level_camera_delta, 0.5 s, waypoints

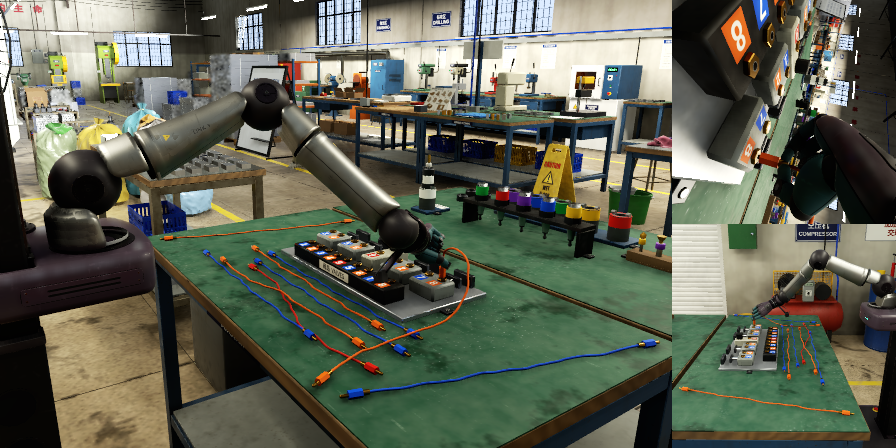R 246 423 1160, 80 56 22, -27 0 96, 0, tips 17 39 107, 18 56 110, 6 46 63, -10 43 55, -22 42 50. Base. Camera 510, 0 27 96, 100 0 0

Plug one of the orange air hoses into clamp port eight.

R498519496498500502501t505525480i507471476m500500499r500500500l500500500 B500500500
